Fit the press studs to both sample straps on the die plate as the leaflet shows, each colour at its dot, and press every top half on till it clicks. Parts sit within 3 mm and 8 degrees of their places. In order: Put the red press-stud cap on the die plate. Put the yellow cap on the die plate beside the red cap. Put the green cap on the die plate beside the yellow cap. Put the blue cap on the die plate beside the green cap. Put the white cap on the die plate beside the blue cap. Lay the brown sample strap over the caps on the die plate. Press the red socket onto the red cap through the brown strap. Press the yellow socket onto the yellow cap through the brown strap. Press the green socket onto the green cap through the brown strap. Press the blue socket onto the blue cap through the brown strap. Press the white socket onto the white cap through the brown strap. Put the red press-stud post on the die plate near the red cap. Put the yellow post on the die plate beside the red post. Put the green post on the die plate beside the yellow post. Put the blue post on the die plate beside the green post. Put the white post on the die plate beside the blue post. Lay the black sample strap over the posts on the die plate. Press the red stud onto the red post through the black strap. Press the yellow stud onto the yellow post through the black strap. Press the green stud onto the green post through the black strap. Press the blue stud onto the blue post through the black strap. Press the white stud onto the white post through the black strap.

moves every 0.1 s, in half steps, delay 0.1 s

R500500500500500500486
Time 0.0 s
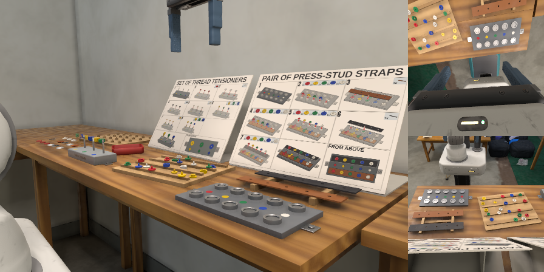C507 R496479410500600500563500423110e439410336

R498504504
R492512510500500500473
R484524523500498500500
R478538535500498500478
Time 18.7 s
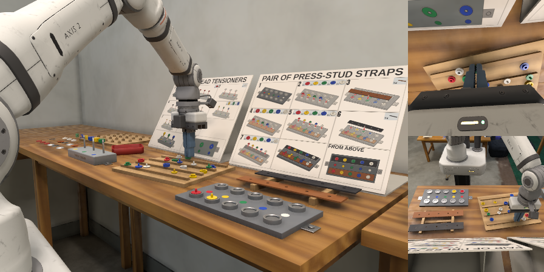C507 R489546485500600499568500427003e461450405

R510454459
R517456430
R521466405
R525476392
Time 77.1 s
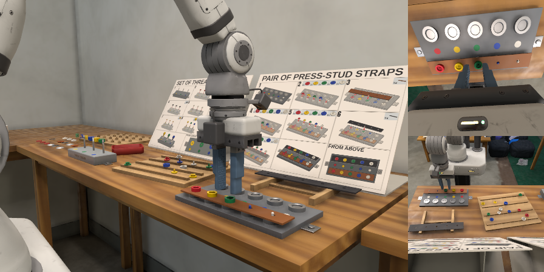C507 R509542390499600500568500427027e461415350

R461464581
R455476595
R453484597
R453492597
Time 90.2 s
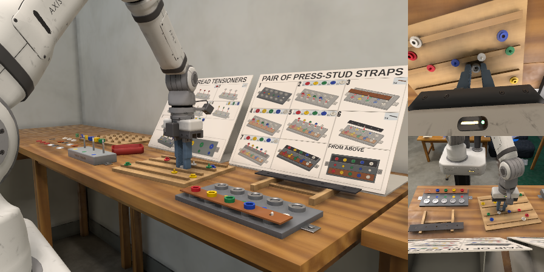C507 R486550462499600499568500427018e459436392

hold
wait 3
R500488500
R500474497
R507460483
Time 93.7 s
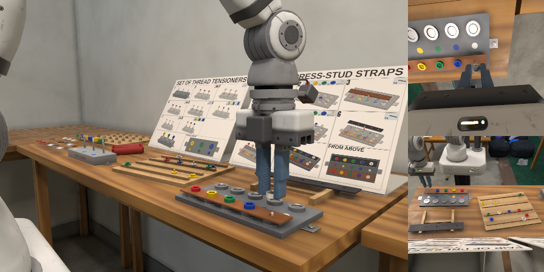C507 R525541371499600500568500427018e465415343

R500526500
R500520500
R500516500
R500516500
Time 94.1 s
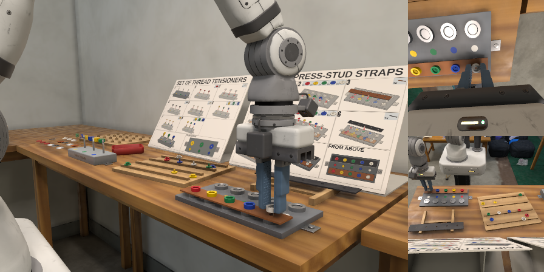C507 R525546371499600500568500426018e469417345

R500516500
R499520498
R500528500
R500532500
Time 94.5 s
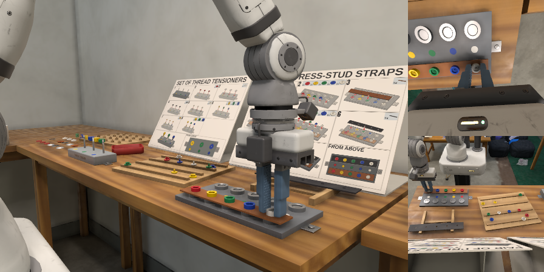C507 R526547371500600500568500427018e471418346

R500534500
hold
R497528500
R497518500
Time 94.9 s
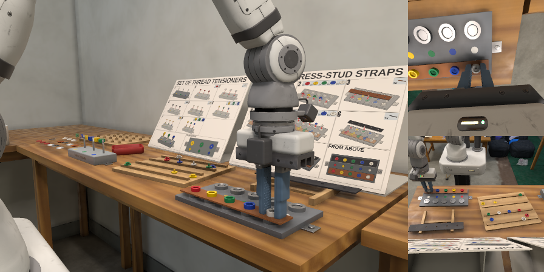C507 R526548371500600500568500427018e471418346

R497506500
R497500500
R499498498
R500496500
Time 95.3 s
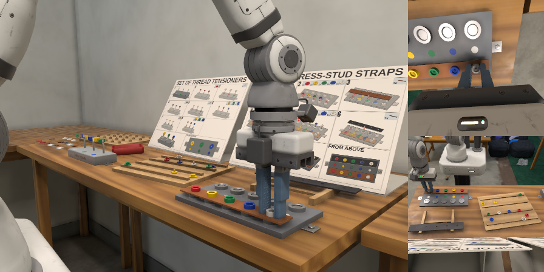C507 R525547371499600500568500426018e470418346

hold
hold
hold
R499502498
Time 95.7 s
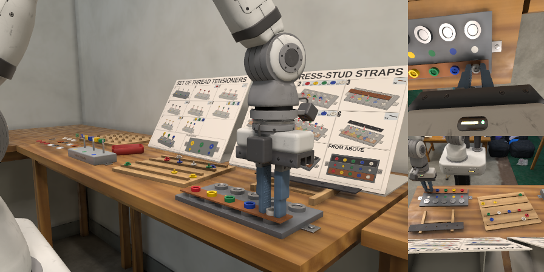C507 R526547371499600500568500426018e470418346

R499504498500500500510
hold
hold
hold
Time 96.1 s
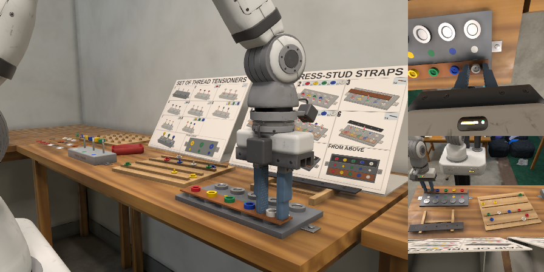C507 R525548371499600500568500426028e471418346

R500498500
R500490500
R498478504500500500486
R491464519
R482456540
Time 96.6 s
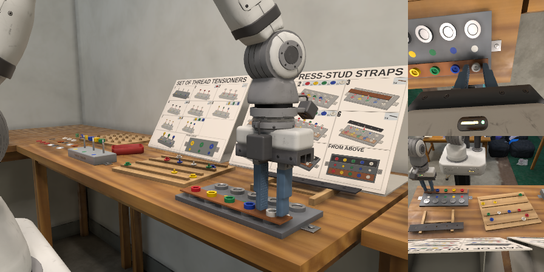C507 R525545371499600500568500426028e469417345

R470460565
R460468586
R454476598
R454482601
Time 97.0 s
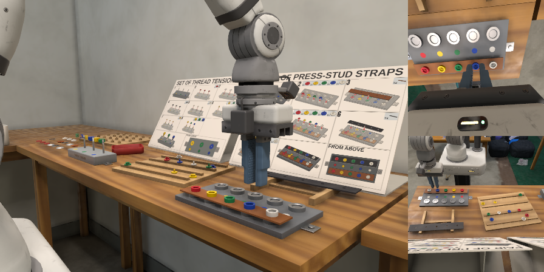C507 R519537384500600499568500426014e462415347

R454488601
R452492602
R452496602
R452498602
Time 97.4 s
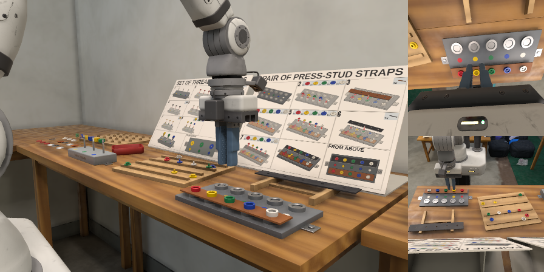C507 R509534405500600499568499426014e459416355

R454498601
R454500601
R454502601
R452502602
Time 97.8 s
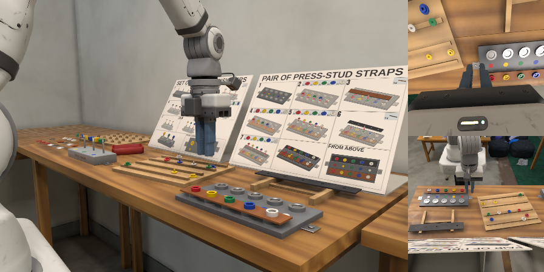C507 R499534427500600499568499426014e458419365

R452502602
R454504601
R454508601
R454508601
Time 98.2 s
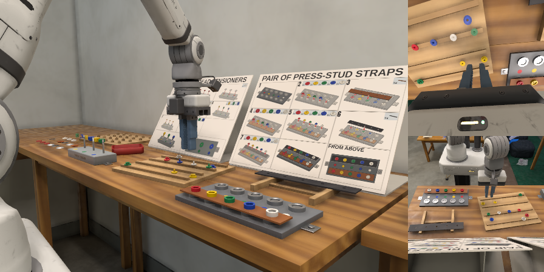C507 R489534448500600499568499426014e456425378

R454508601
R454510598
R458512586
R464512571
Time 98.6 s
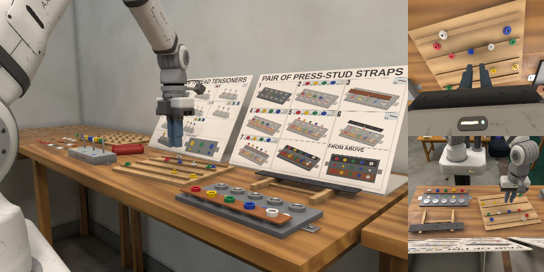C507 R479536469500600499568499426014e454434392

R477512550
R486512532
R493508515
hold
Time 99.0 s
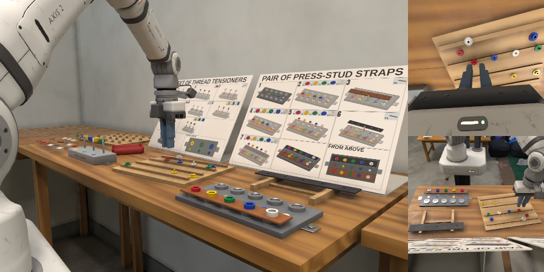C507 R473539481500600499568499426014e452441400

hold
hold
R500512500
R500526500
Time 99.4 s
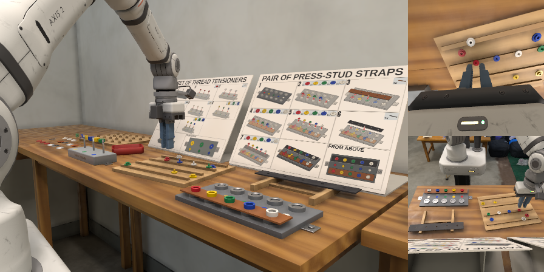C507 R473540481500600499568500427014e452441400

R500532500
R500528500
R500520500
R500514500
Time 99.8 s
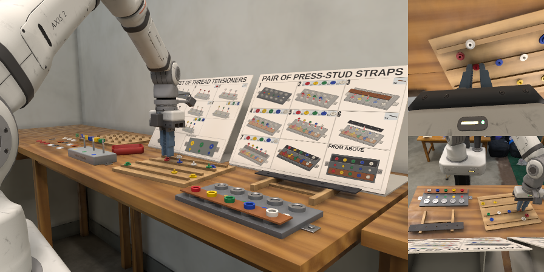C507 R473546482499600499568500427014e453443402

R500508500
R500504500
R500502500
R500500500502500499486
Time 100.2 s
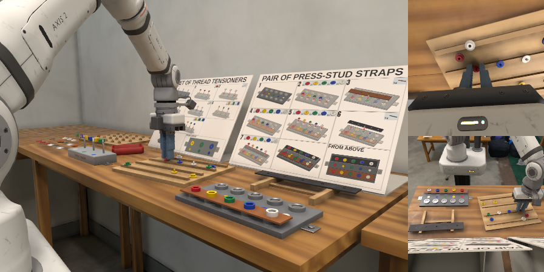C507 R473548482499600499568500427014e453444403

hold
R500498500500500500500
R500500500
hold
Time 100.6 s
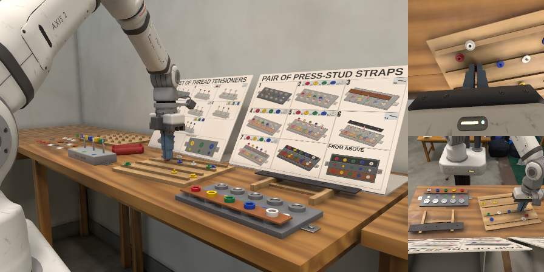C507 R473548482500600500568500427004e453444402

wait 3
R499490498
R502476496
R509458484
R519450467
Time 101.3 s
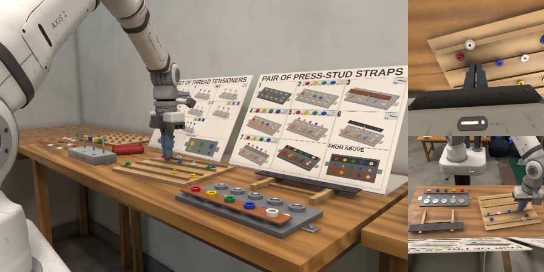C507 R473545481500600500568500427003e453443402

R531454439
R545464417
R551474406
R554484403
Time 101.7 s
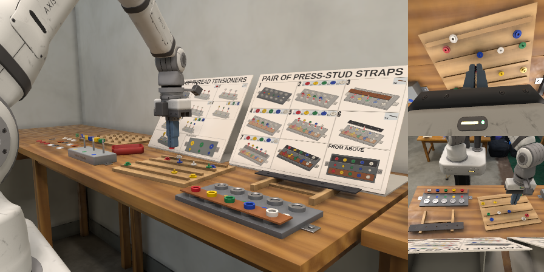C507 R480536470500600500568500427003e454434391

R553494402
R553498402
R553502402
R553506402
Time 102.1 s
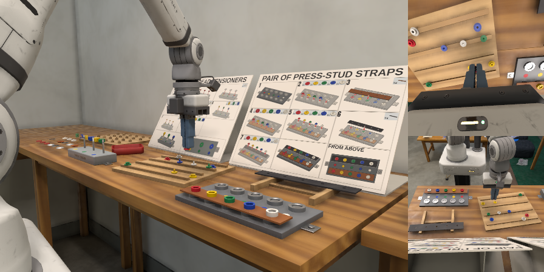C507 R491534449499600500568501426003e457425378

R554510403
R553512404
R546514416
R538516432
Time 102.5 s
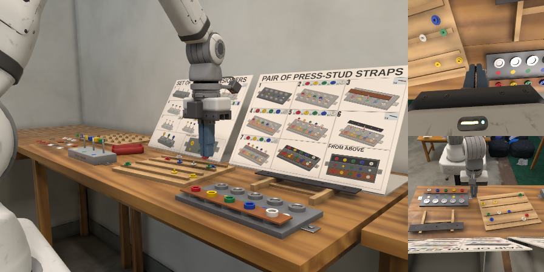C507 R502536429499600500568501426003e460421367

R526516453
R517514471
R507510485
R502504496
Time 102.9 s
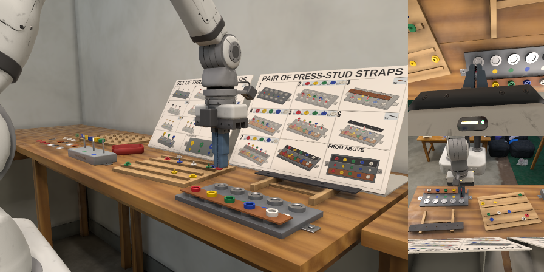C507 R508539418499600500568500426003e463420364

hold
hold
R501512502
R503526500
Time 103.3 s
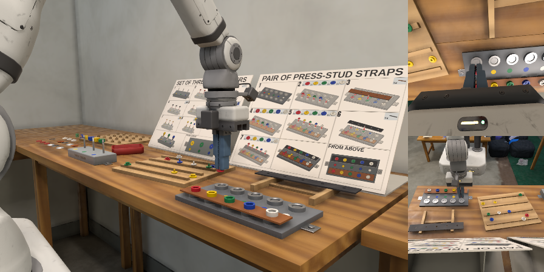C507 R509540417500600500568500426003e463420364

R502532499
R500528500
R500520500
R500516500
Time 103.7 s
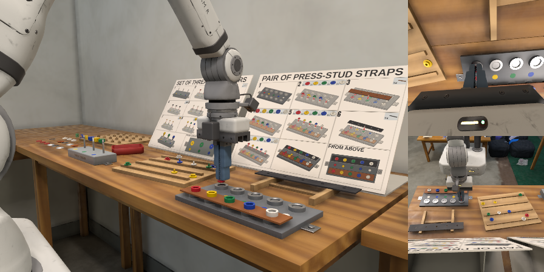C507 R509546417500600500568500426003e466422366

R499510498
R499504498
R500500500
hold
hold
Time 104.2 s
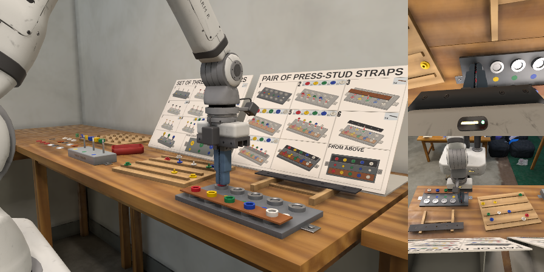C507 R509548417500600500568500426003e467423367

R500500500500500500511
hold
hold
hold
hold
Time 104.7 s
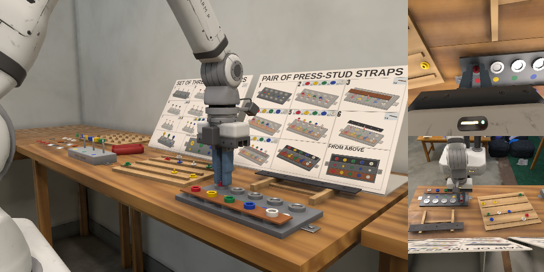C507 R509548417500600500568500426014e467423367

hold
R500494500
R500484500
R495468503
R488454511500498500500
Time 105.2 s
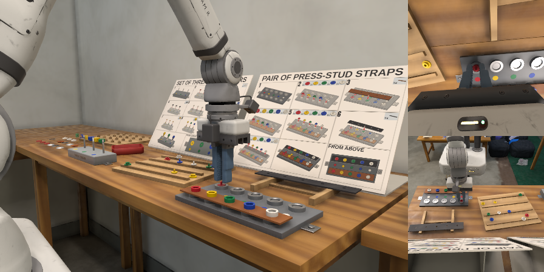C507 R509546417500600500568500426014e466422367

R475448530
R456454553500496500500
R442468570500494500500
R435484578
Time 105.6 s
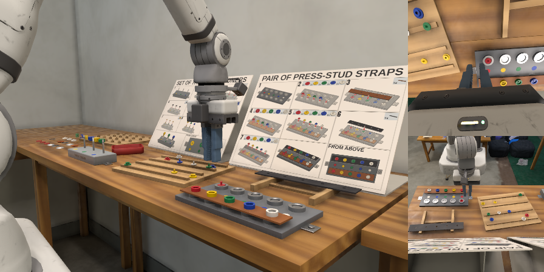C507 R502536425500600500569500428014e461420365

R433500579500496500500
R436510579500494500500
R440516571
R448520561501496502500
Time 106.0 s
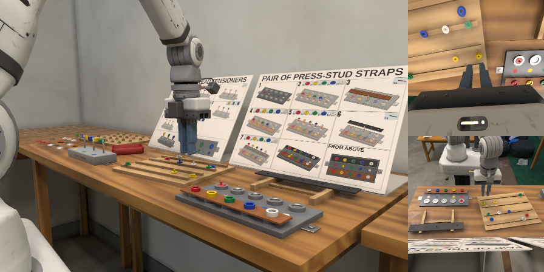C507 R488536442500600499572499431014e456422373

R461520545501496502500
R476520529
R489516515
hold
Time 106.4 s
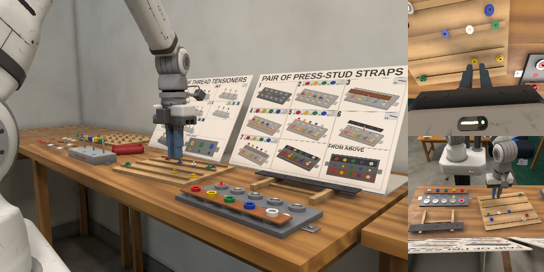C507 R481541450500600499573499432014e454426380

hold
hold
R500498500500498500500
R500502500
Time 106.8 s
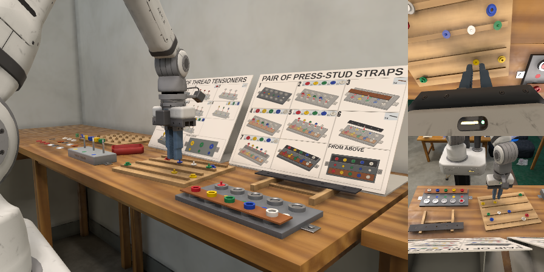C507 R481541451500600499573500432014e454426381

R500512500
R500524497
R500530500
R500528500
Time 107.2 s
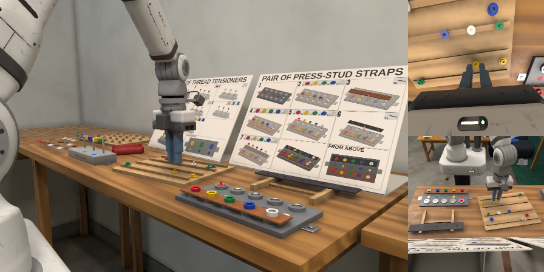C507 R481544451500600499574500433014e455427382

R500522500
R500514500
R499508498
R499506498
